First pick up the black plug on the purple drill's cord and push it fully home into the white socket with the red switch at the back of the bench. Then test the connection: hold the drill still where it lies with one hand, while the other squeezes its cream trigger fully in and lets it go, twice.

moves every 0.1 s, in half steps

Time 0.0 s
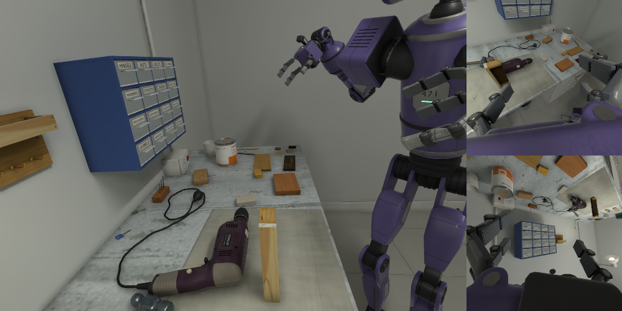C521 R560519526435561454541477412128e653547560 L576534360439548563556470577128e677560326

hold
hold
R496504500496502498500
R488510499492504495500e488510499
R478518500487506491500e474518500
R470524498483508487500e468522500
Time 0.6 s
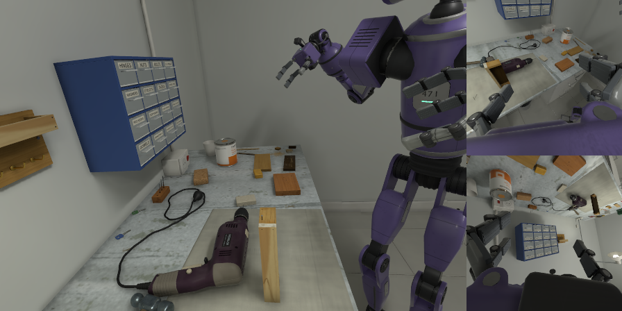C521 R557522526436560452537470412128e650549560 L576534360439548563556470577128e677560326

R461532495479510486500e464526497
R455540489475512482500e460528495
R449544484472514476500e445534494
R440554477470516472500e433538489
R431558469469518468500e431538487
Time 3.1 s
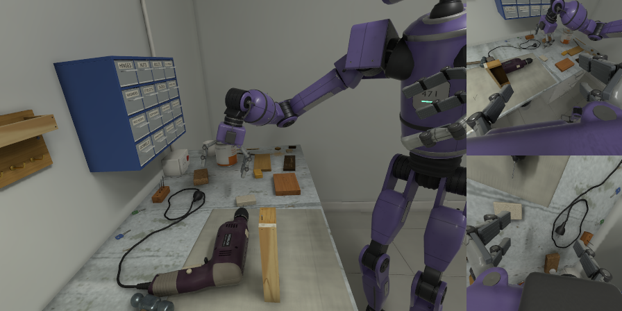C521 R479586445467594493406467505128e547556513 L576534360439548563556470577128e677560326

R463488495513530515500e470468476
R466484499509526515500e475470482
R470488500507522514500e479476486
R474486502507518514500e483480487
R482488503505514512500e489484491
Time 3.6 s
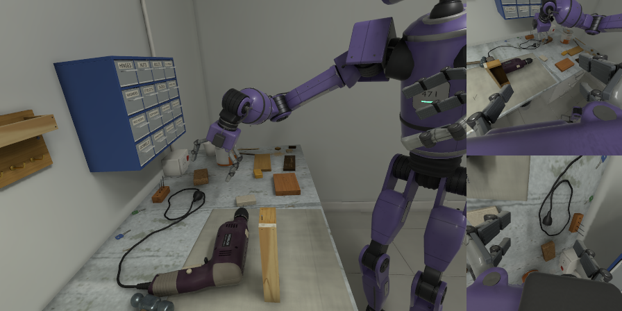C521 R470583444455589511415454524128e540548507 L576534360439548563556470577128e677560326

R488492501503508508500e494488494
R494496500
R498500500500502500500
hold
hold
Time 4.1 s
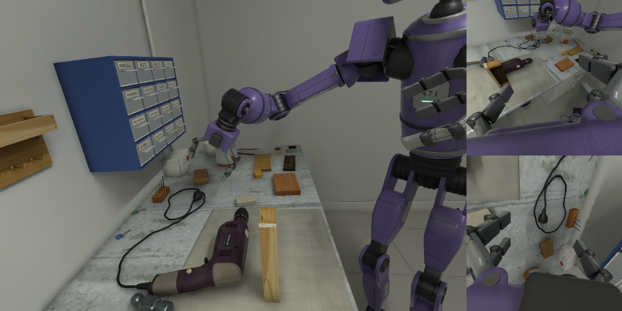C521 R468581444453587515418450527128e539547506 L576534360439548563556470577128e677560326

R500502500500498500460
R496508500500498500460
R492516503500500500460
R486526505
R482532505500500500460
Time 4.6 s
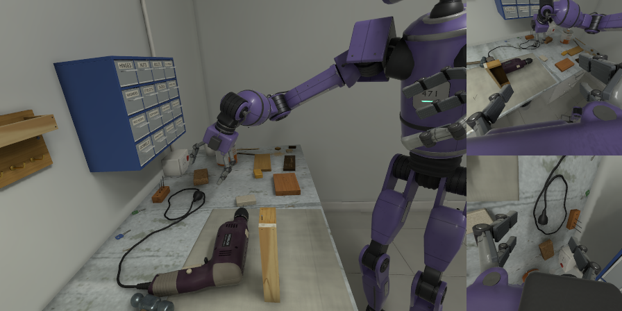C521 R466585445453587514417451527100e540548506 L576534360439548563556470577128e677560326

R482534505500500500460
R484532505500498502460
R483532507500498502460
R483532507500500500460
R486526503500500500460
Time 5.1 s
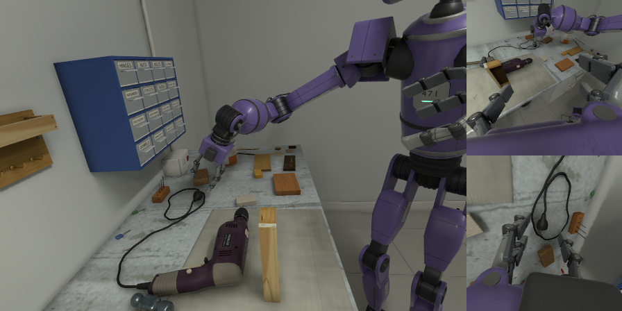C521 R461594447453587514417450526056e541550505 L576534360439548563556470577128e677560326

R490518501500500500477
R496510500
hold
hold
hold
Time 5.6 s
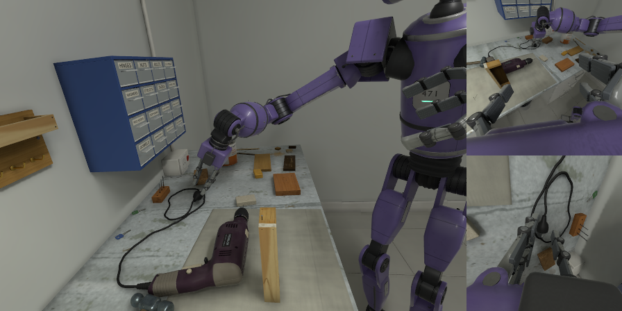C521 R460597447453587514417450526033e541551504 L576534360439548563556470577128e677560326

hold
hold
R490520507500508500500
R485540511500514500500
R490544507500510500500
R496534502
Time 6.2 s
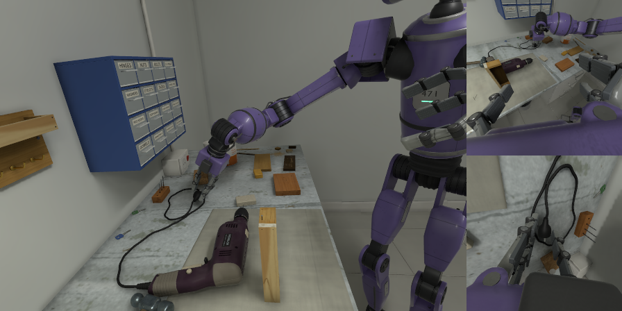C521 R458604448454587518419451532033e541553501 L576534360439548563556470577128e677560326

R500526502
R502520504
R494514504
R484508505
R482508505
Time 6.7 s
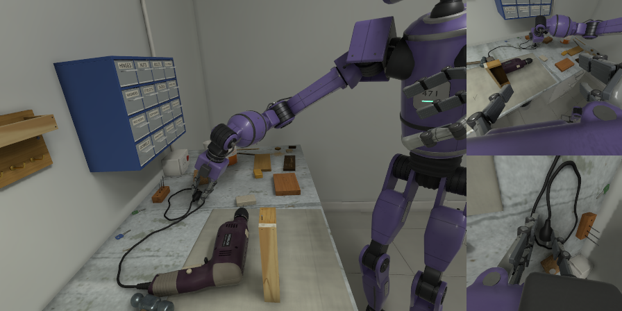C521 R456607449453586518420450532034e542554500 L576534360439548563556470577128e677560326

R482510505500500500500
R482510505
R484510505500502500466
R486512505500502502500
R490510503500500502500
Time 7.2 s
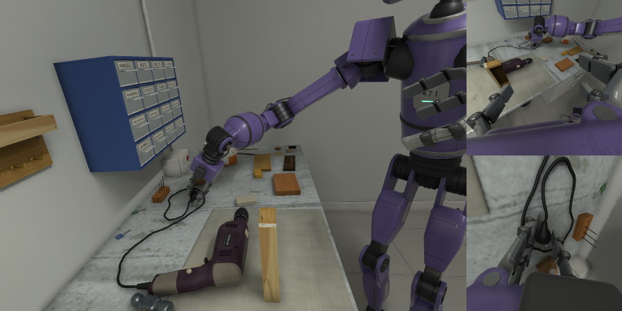C521 R451609450451585518421448532034e541554498 L576534360439548563556470577128e677560326

R496508502
R498504502
hold
hold
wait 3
R498504502500500502510
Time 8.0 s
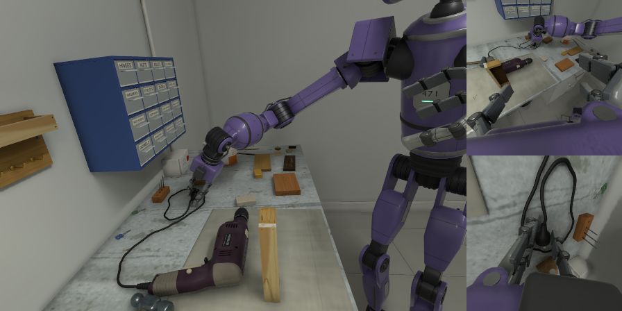C521 R451609450452586518421448532031e541554498 L576534360439548563556470577128e677560326

R498504502500500502507
hold
hold
hold
R498504502
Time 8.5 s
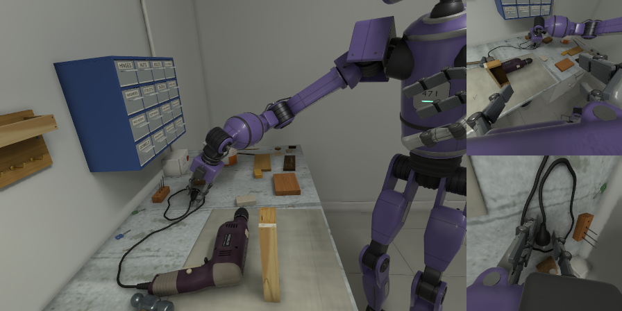C521 R451609450451585519421448532038e541554498 L576534360439548563556470577128e677560326

R504494500
R514478497498498500500
R524468494498496498496
R532466494500494494500
R526478496500494494500
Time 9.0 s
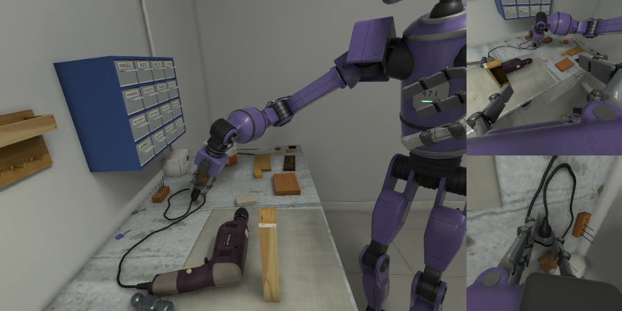C521 R457602449453587516419450530034e541553502 L576534360439548563556470577128e677560326

R512492499
R502500500500498498500
hold
hold
hold
hold
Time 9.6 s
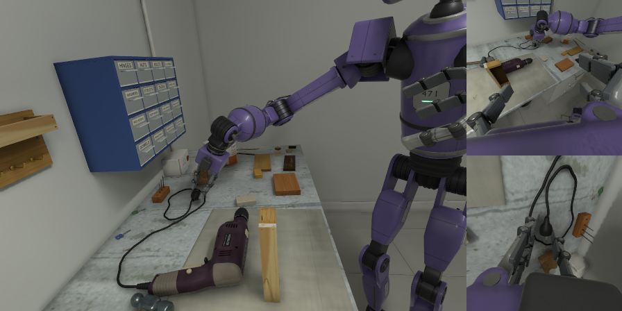C521 R457602449453587515418451529034e541552503 L576534360439548563556470577128e677560326

hold
R498516502500496500500
R496530504500492500500
R496532506500494500500
R496522504
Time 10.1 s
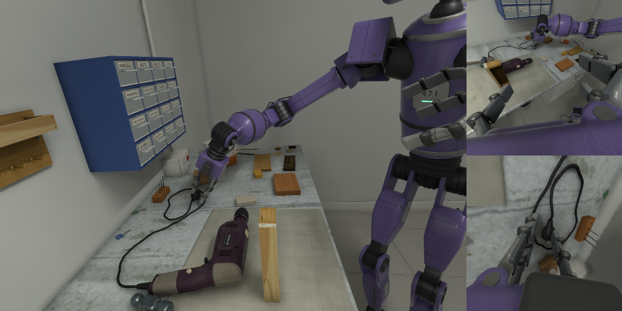C521 R457607450453587514417451525034e542554504 L576534360439548563556470577128e677560326

R496514502
R494512502500500500500
R488512505500500500500
R483512507500500502500
R481514508500500506500
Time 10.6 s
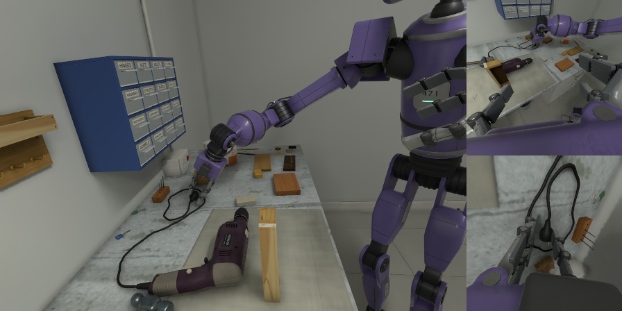C521 R453608450450585513418448525034e542554503 L576534360439548563556470577128e677560326

R482514505501500508500
R485514507503502508500
R485514507503502510500
R486514505501502512500
R488512505501500510465
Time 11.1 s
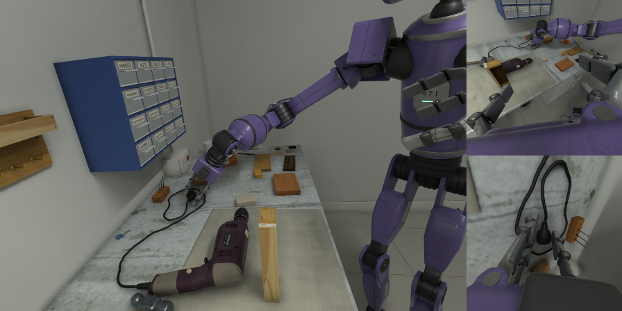C521 R449609450440579515425439524035e543555503 L576534360439548563556470577128e677560326

R494510504500500506500
hold
hold
hold
hold
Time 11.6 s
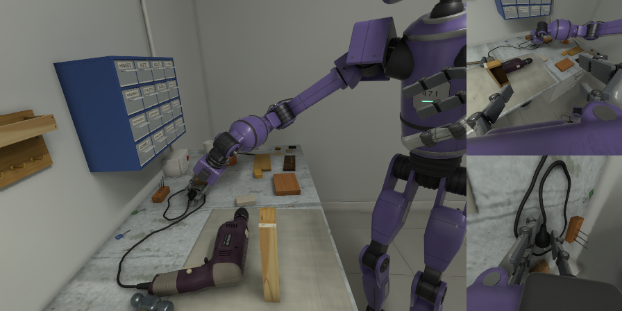C521 R449610451439578515426437524030e544556503 L576534360439548563556470577128e677560326

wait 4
R498504502500500500510
R498504502500500500508
hold
hold
hold
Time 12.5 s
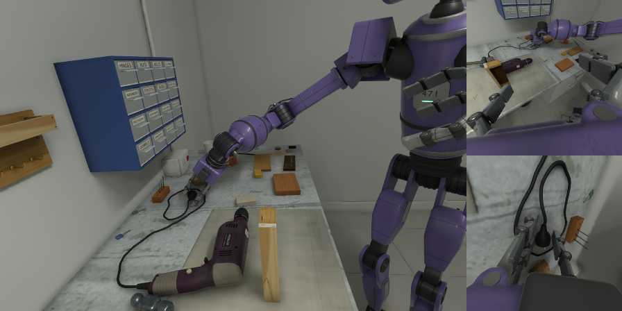C521 R449610451439578515426438524037e543556503 L576534360439548563556470577128e677560326

hold
R506496500
R516480497
R520470496500498496500
R518472499499496488500
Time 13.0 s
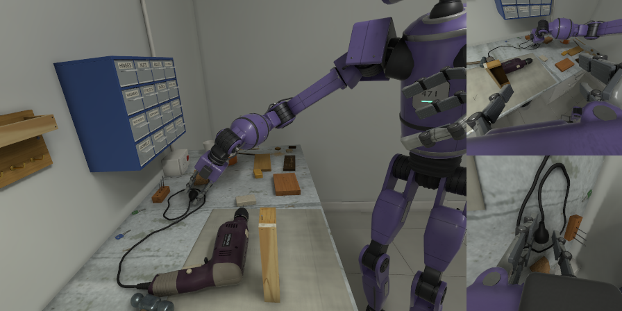C521 R451606450440579515425438523038e544555505 L576534360439548563556470577128e677560326

R516482501499492482495
R512488501496490478500
R508492503496492480500
hold
hold
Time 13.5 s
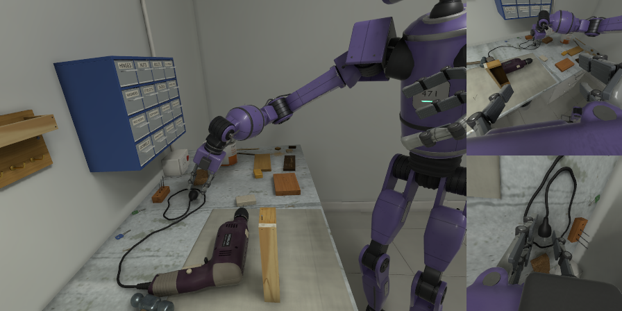C521 R454603451452587509415451519038e542551506 L576534360439548563556470577128e677560326

hold
hold
hold
hold
hold
R504514500
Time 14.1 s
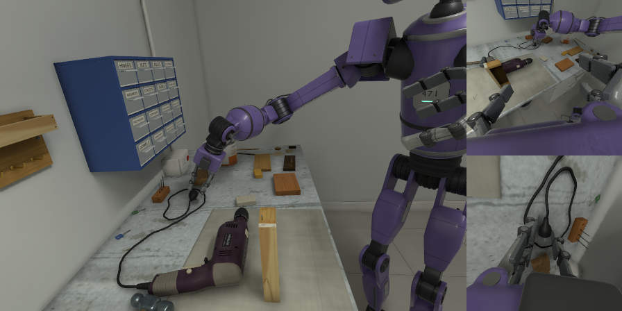C521 R454603451452587509415451519033e542551506 L576534360439548563556470577128e677560326

R508528501500498500500
R504528502
R498518502
R494512500
R492512503502500500500
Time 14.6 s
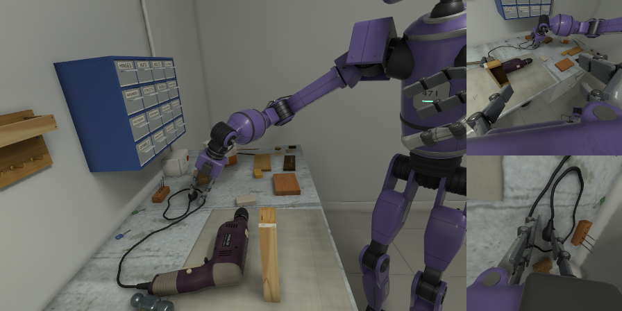C521 R454608450451587509415450518033e543553506 L577534360439548563556470577128e677560326

R486510505502500502500
R482512505500500504500
R480512506500500504500
R482514505500502504500
R482514505500502506500
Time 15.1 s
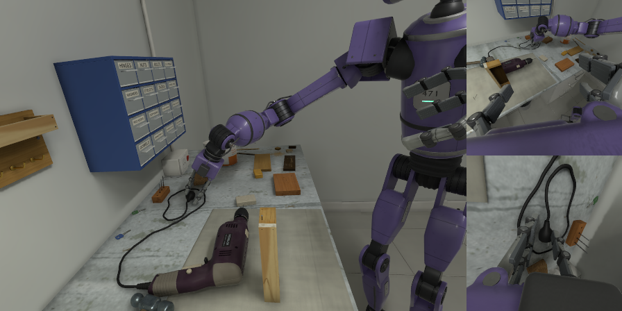C521 R450608451446584510418445518034e542553504 L576534360439548563556470577128e677560326

R486516505500500504500
R492514505500500502500
hold
hold
R498512504
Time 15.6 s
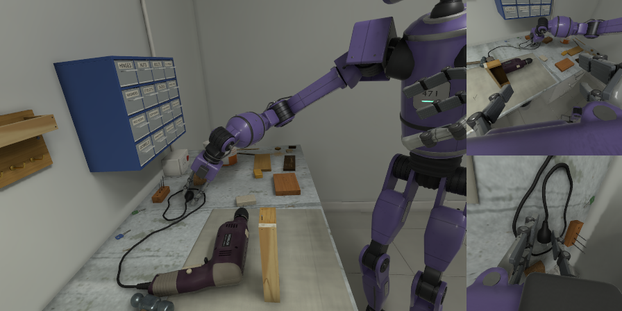C521 R448608451443582510420442517034e543554504 L576534360439548563556470577128e677560326

R492514505500502498500
R490514505500502500500
R492514505500500500466
hold
hold
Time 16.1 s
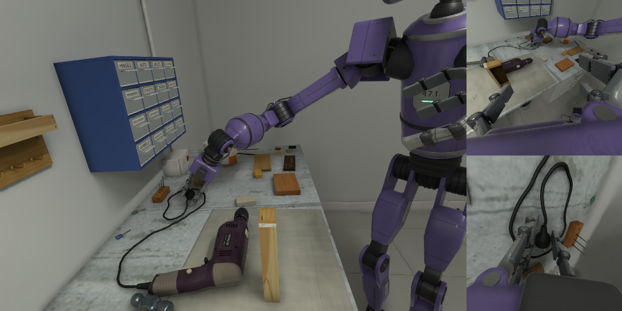C521 R446610451443581510420442517033e543554503 L576534360439548563556470577128e677560326

hold
hold
hold
hold
hold
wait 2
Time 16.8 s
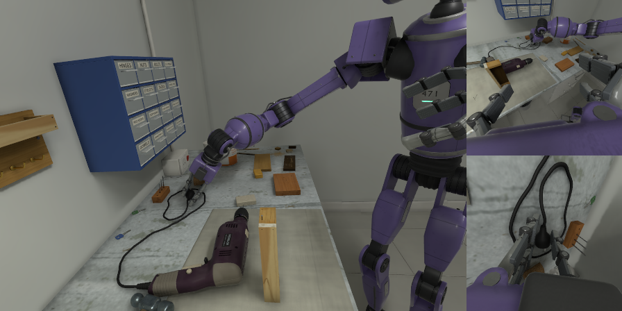C521 R446610451443582510420442518030e542554503 L576534360439548563556470577128e677560326

R506488504506496496500
R515472507511490491500
R519454511517486489500
R523452516523484484500
R520464521525484484500
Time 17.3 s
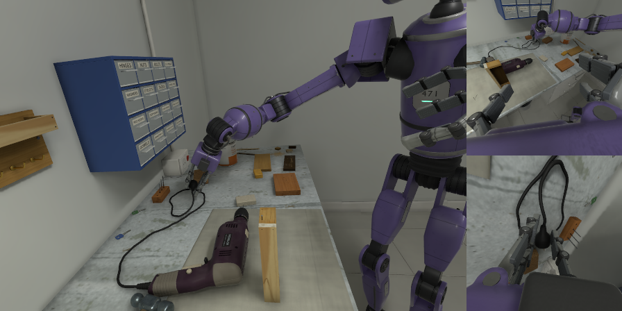C521 R451601454450585516414449500030e540549506 L576534360439548563556470577128e677560326

R512482527527484484500
R508494529529484484500
R505496534529486486500
R505498534529486486500
R507498534529486486500
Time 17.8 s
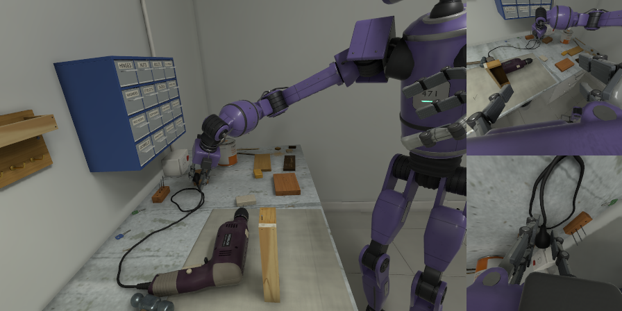C521 R453599463458585533410465475030e537543504 L576534360439548563556470577128e677560326

R507498534529486486500
R505500534529486486500
R505500534529486486500
R507498534529486486500e490478495
R507498534529486486500e488472495
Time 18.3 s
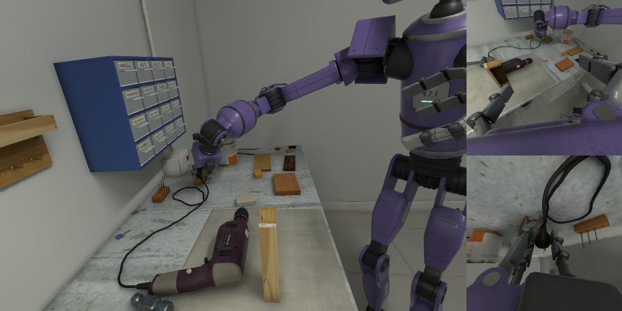C521 R454599472463578551412487455030e534539502 L576534360439548563556470577128e677560326

R505498534529486486500e490478495
R504500532529486486500e492482495
R506500532529486486500e492480495
R505496534527486486500
R503498536527486484500
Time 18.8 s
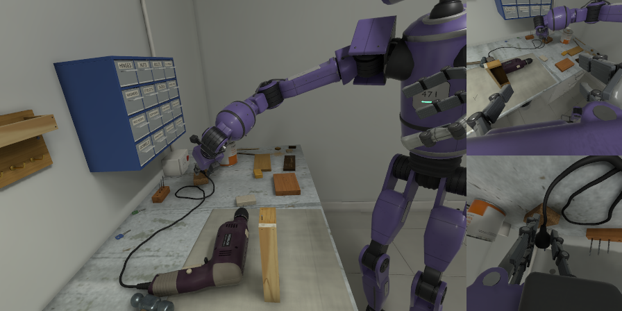C521 R455598482465567565419513443030e532533501 L576534360439548563556470577128e677560326

R503500538527486484500e498490496
R499500540527484482500e496482498
R495498544525484480500e496484502
R494502549522486478500
R490500553520484478500
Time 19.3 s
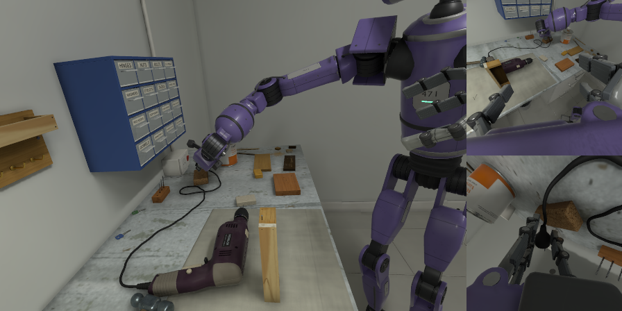C521 R454598494466557575433541438030e531530501 L576534360439548563556470577128e677560326

R486502555518484477500
R486504557518484475500
R486502555518484475500
R486500557518484477500
R486502557518484477500
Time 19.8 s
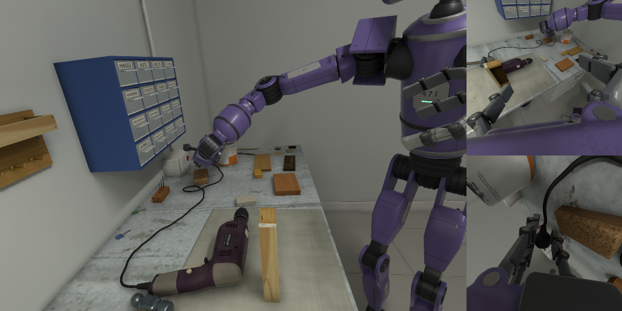C521 R450599510467551579455566439030e532529504 L576534360439548563556470577128e677560326

R484508553514486477500
R480514548510488479500
R477522540505488484500
R475526534499490486500
R478522528497494490500
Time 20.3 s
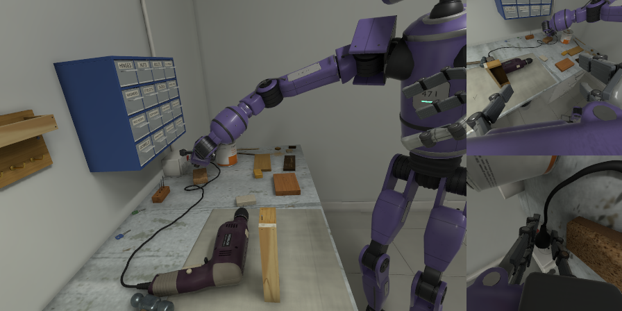C521 R444604522468552579474575439030e532531503 L576534360439548563556470577128e677560326

R483516519498494494500
R493508509500496496500
hold
hold
R500500500
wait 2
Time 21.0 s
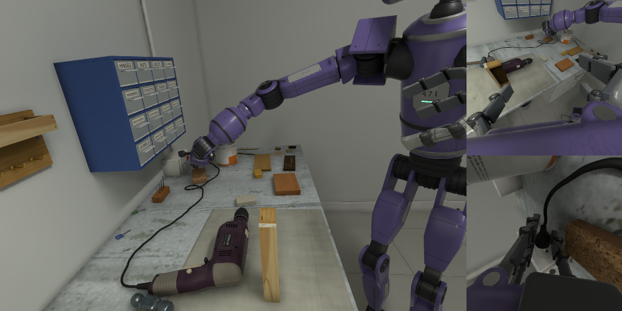C521 R442606524468554578477575439030e532533501 L576534360439548563556470577128e677560326

hold
R492506499492504497500
R484510497483510493500
R484506497488506495500
R486502499498500498500
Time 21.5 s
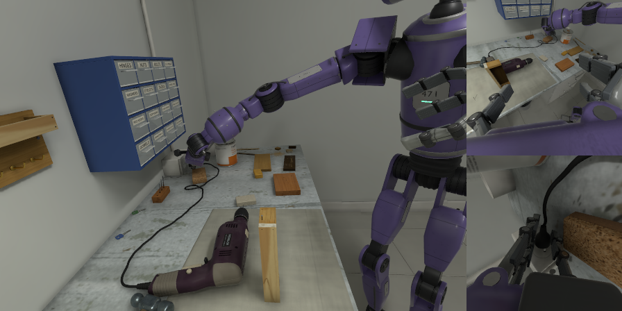C521 R439607523473561575477571434030e531535495 L576534360439548563556470577128e677560326

R490500503
R492500501
R494500500502500502500
hold
hold
